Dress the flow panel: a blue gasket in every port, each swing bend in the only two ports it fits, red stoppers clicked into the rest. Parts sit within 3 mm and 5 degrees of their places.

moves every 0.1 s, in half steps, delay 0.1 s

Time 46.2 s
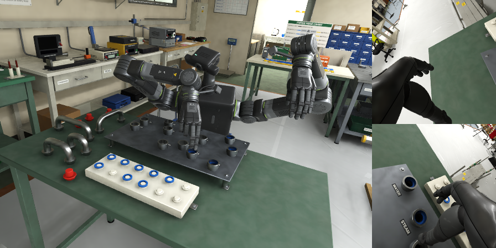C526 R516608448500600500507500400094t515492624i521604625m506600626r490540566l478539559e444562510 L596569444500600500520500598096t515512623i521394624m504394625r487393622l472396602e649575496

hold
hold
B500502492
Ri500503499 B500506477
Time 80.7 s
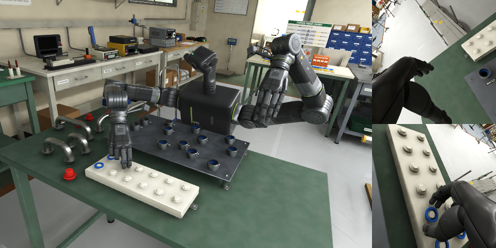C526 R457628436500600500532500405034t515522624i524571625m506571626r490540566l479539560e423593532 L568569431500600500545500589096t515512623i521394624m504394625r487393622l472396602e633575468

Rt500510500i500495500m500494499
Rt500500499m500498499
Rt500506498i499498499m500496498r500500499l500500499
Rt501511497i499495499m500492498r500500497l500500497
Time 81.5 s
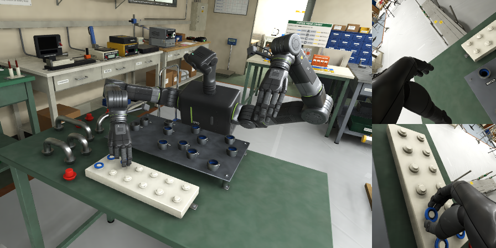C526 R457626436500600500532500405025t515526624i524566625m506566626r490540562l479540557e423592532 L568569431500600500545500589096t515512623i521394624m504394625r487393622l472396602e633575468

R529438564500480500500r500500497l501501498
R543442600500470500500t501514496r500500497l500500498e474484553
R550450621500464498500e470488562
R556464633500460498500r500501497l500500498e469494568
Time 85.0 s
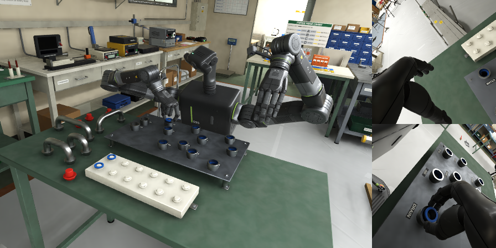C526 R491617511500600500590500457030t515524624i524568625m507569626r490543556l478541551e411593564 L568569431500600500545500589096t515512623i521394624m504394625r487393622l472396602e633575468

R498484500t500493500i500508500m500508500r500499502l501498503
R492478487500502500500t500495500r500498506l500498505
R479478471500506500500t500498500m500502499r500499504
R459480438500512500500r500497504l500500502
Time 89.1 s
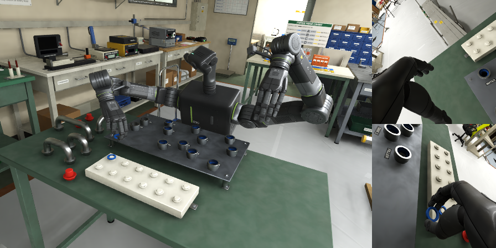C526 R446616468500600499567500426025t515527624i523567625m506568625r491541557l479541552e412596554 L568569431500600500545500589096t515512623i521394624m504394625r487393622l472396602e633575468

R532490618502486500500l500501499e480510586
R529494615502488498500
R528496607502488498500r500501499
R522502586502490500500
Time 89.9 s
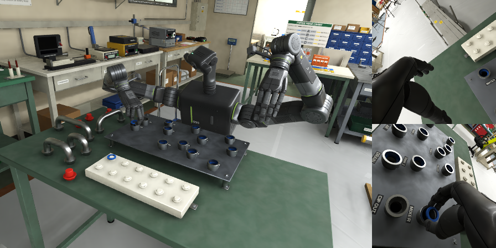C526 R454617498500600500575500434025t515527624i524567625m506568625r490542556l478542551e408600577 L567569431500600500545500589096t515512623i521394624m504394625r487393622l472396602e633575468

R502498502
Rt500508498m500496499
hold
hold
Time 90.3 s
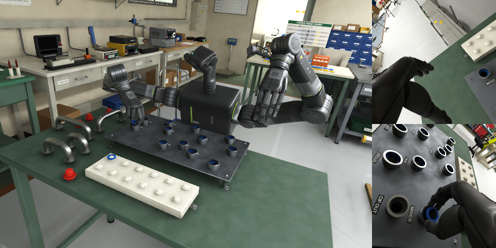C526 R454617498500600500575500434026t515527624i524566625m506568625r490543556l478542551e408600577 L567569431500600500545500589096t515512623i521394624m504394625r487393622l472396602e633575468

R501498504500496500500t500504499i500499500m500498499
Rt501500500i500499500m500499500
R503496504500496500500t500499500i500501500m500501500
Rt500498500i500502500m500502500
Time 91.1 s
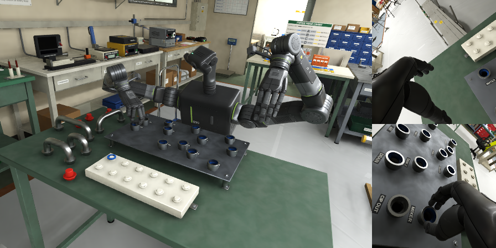C526 R454617498500600500576500436035t515522624i524571625m506572625r490542556l478542551e408600577 L568569431500600500545500589096t515512623i521394624m504394625r487393622l472396602e633575468

R498480486500504500500m500503500r500499505l501498506
R495482468500508500500i500503500r500499503l500499504
R487490435500518500500r500500502l500500503e505482455
R483498408500526500500m500501500r500500502l500500502e508480440
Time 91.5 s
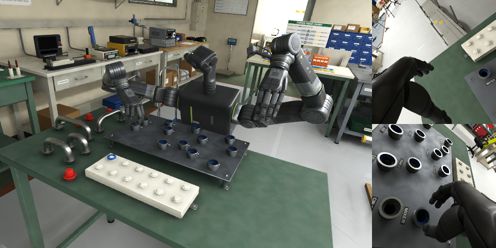C526 R453614492500600500573500431042t515519624i524575625m506575625r490541562l478540557e409598571 L568569431500600500545500589096t515512623i521394624m504394625r487393622l472396602e633575468

R479504394500530500500r500500502e511480433
R481508394498532500500r500500502
R479512396498532500500t500499500r500500502l500500501
R479514396498532500500
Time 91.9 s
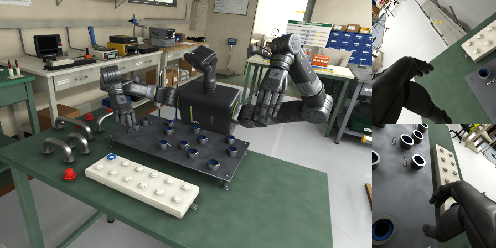C526 R449616470501600500556500417042t515518624i524576625m506576625r490541564l478540558e412595558 L568569431500600500545500589096t515512623i521394624m504394625r487393622l472396602e633575468

R479516394498532502500r500500502
R478522392498532502500r500499501l501499501e528490426
R480536402498530500500e527496433
R483546420498524500500
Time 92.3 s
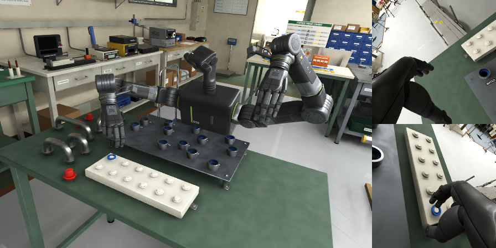C526 R444620449500600500538500408043t515518624i524576625m506576625r490540566l479539559e417593544 L568569431500600500545500589096t515512623i521394624m504394625r487393622l472396602e633575468

R490546451498514500500
R497538480
R500522498
hold
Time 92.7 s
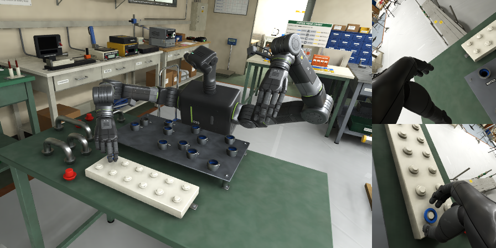C526 R443628443500600500532500405043t515518624i524576625m506576625r490540566l479539560e418596540 L568569431500600500545500589096t515512623i521394624m504394625r487393622l472396602e633575468

hold
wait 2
Rt500505500i500495500m500495500
Rt500511500i500490500m500489500
Ri500489500m500488500
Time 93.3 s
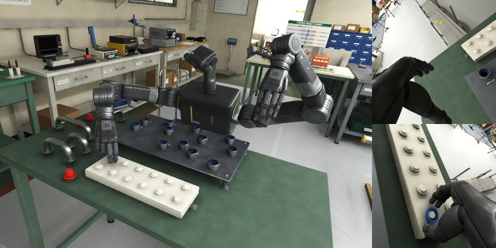C526 R443629443500600500532500405039t515520624i524573625m506574625r490540566l479539560e418596540 L568569431500600500545500589096t515512623i521394624m504394625r487393622l472396602e633575468

Rt500510500i500490500m500493500
Rt500497500i500496500m500501499
Rt500501500i499501500m500498499
Rt501507498i499499499m500495498r500500499l500500499
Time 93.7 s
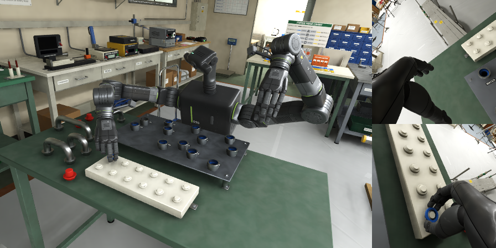C526 R443628443500600500532500405028t515524625i524565625m506568625r490540566l479539560e418596540 L568569431500600500545500589096t515512623i521394624m504394625r487393622l472396602e633575468

Rt501512497i499498499m500493498r500500497l500500497
R501488504t501509498m500495499l501500497
R501472506t500509498i499496499m500494498r500500497
R506454521r500500497l501501497
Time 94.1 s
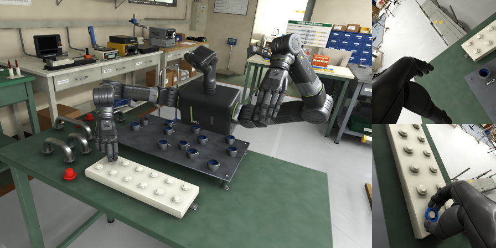C526 R443627443500600500532500405026t515526624i524565625m506567625r491540563l479539557e418596540 L568569431500600500545500589096t515512623i521394624m504394625r487393622l472396602e633575468

R512442549500496500500
R521442576500492500500r500500497e484476549
R524452595500490500500r500500497l500500498
R527466603502488500500t500510498l500500498
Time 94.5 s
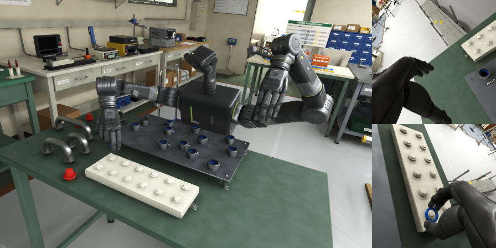C526 R446617453500600499535499407025t515526624i523565625m506567625r491540560l480540554e415591549 L568569431500600500545500589096t515512623i521394624m504394625r487393622l472396602e633575468

R528472607502488500500t500511498i500495499m500493498r499501498l500500498
R530478607502488500500t500513497m500492498r499501498l500501499e479504572
R530484609500488500500i499494499l500501499e484506576
R530490611500488500500r500501499l500501499e487508579
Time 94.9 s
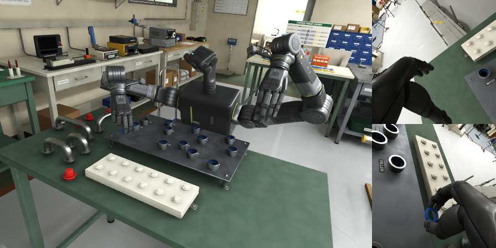C526 R452612474500600500543500410025t515526624i524565625m506567626r490540558l479540552e411592564 L568569431500600500545500589096t515512623i521394624m504394625r487393622l472396602e633575468

R530498609502488500500t501513497m500492497l500501499
R530504607502488500500
R530508609502488500500r500501499
R529510605502490498500
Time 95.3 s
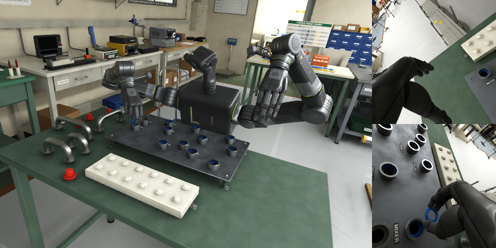C526 R458612495499600499550500413025t515526624i523565625m506567626r490541557l478542551e409596579 L568569431500600500545500589096t515512623i521394624m504394625r487393622l472396602e633575467

R525512591502490498500
R520516570r499502499
R513520544502496500500
R508516523
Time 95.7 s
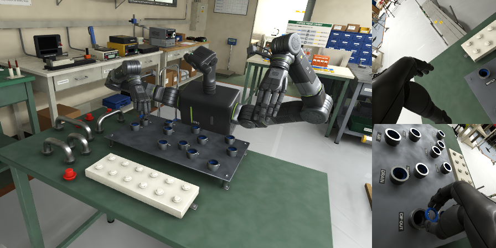C526 R462615511500600500554500416025t515526624i523565625m506567625r490543556l478542551e410601590 L568569432500600500545500589096t515512623i521394624m504394625r487393622l472396602e633575467

R504508510500498500500
hold
R500498502
hold
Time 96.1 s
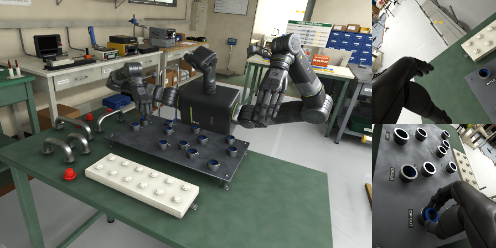C526 R463617513500600500555500417025t515526624i523565625m506566625r490543556l478542551e410601591 L567569431500600500545500589096t515512623i521394624m504394625r487393622l472396602e633575467

hold
R500498500500498500500t500507498i500498499m500496498 L519498493
R502498500500496500500t500501500i500499500m500499500 L538498486
R502498500t500499500i500501500m500501500 L547498480
Rt500499500i500502500m500502500 L543498481
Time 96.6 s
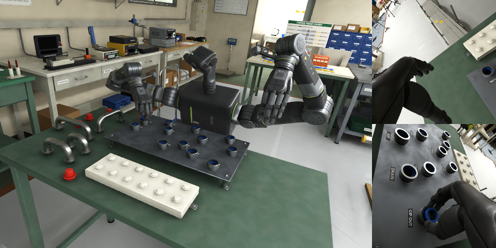C526 R463617513500600500557500418027t515524624i524565625m506567626r490543556l478542551e410601591 L573569429500600500545500589096t515512623i521394624m504394625r487393622l472396602e635577468

Rt500498500i500503500m500503500 L527498490
R500496502t500498500i500503500m500503500 L512498496
R500490502t500492500i500509500m500508500r500498504l500499503 L502498502
R498484500t500487500i500514500m500513500e504486497
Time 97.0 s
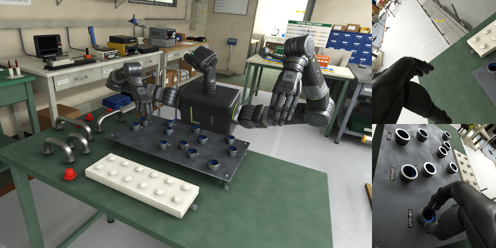C526 R463617513500600500557500418035t515521624i524570625m506572626r490543556l478541551e410601591 L576569427500600500545500589096t515512623i521394624m504394625r487393622l472396602e636578468

R488480498500504500500t500484500i500518500m500516500r500498507l501498506e502488502
R471478495500510500500t500485500i500516500m500515500r500500504
R440484490500522500500r500500504l500500503
R414488482500532500500i500505500l500500502
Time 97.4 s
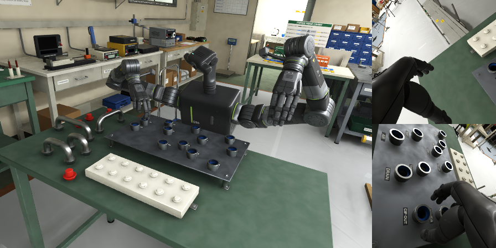C526 R457613511500600500551500414071t515504625i524590625m506590626r490541563l479540557e410600592 L577569427500600500545500589096t515512623i521394624m504394625r487393622l472396602e636578468

R404494481500536500500r500500502l500500502
R406498481500536500500r500500502
R408498481500536500500
R403498479500540502500r500499501
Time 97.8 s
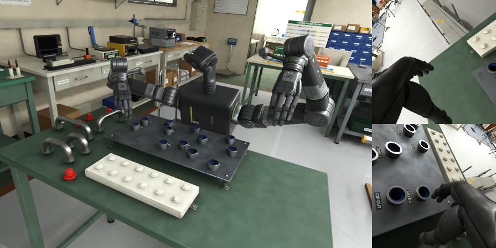C526 R438613507501600500528500404074t515502624i524591626m506591626r490541565l478540559e410602595 L576569427500600500545500589096t515512623i521394624m504394625r487393622l472396602e636578468

R397500478500542502500
R395500479498542502500
R393500477498542500500
R397498478500540500500
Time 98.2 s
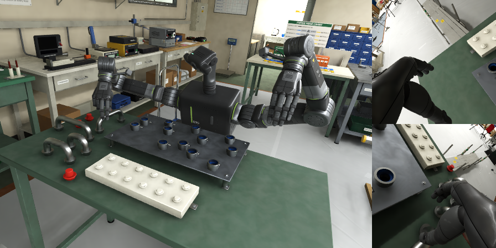C526 R416613503501600500499500400074t515502624i524591626m506591626r490540566l478540559e410603594 L576569427500600500545500589096t515512623i521394624m504394625r487393622l472396602e636578468

R405500479500538502500e499492484
R410498480500536502500e499488482
R407498479498536502500e498488478
R405500479498538502500
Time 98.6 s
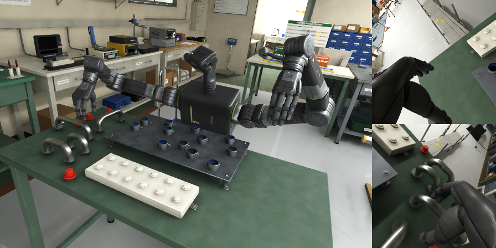C526 R397613499501600500474501403074t515502624i524591626m506591626r490540566l478540559e410601590 L576569427500600500545500589096t515512623i521394624m504394625r487393622l472396602e636578468

R420502483500532502500
R445502489500522502500
R473502494
hold
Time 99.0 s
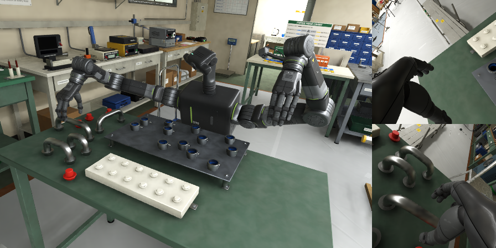C526 R385614496500600500458501409074t515502624i524591626m506591626r490540566l478540559e409600586 L576569427500600500545500589096t515512623i521394624m504394625r487393622l472396602e636578468

hold
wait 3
R502496502
L504498499
R504496499
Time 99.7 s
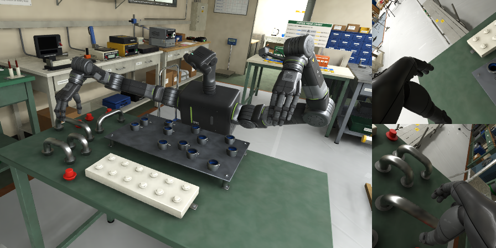C526 R385614496500600500459500409074t515502624i524591626m506591626r490540566l478540559e409601586 L576569427500600500545500589096t515512623i521394624m504394625r487393622l472396602e636578468

hold
R502496500
hold
hold
R500520502t500505500i500495500m500495500
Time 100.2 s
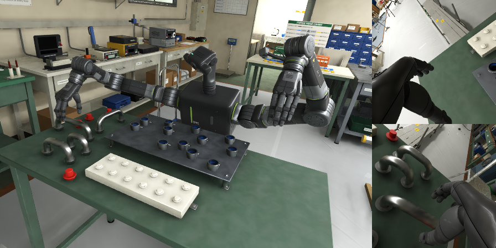C526 R385614496500600500459500409074t515502624i524591626m506591626r490540566l478540559e409600586 L577569427500600500545500589096t515512623i521394624m504394625r487393622l472396602e636578468

R500540502t500511500i500489500m500489500
R500544502500502500500t500511500i500489500m500488500
R500528502t500511500i500489500m500488500
Rt500510500i500488500m500487500
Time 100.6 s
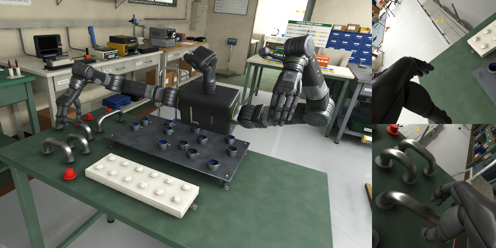C526 R384622496500600500458500409051t515513625i524579626m506579626r490540566l478540559e409603588 L577569427500600500545500589096t515512623i521394624m504394625r487393622l472396602e636578468

R502502502t500510500i500488500m500487500
Rt500510500i500487500m500487500
Rt500510500i500487500m500488500
Rt500511500i500494500m500494500
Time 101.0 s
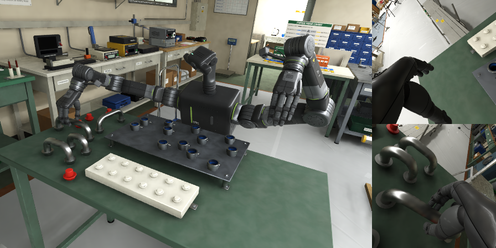C526 R384622496500600500458500409024t515525625i524564626m506563626r490540566l478540559e409603589 L577569427500600500545500589096t515512623i521394624m504394625r487393622l472396602e636578468

R502498502i500496500m500498499
Rt501505498i499497498m500496497
Rt501510496i499493497m500492496r500500497l501500498
Rt502515494i498490496m500490495
